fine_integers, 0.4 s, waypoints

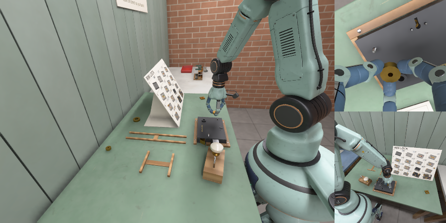R 195 -259 101, 0 0 -100, 80 60 0, 20, tips 0 -18 146, 16 10 146, -16 8 146. Base. Camera 290 495 524, 20 -85 -49, -98 -20 -6
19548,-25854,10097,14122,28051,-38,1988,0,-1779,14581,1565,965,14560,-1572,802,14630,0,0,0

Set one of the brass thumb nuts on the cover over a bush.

21186,-19611,10865,5517,30968,99,497,0,-275,13836,-282,27,13483,468,-343,13333,-8,-13,0
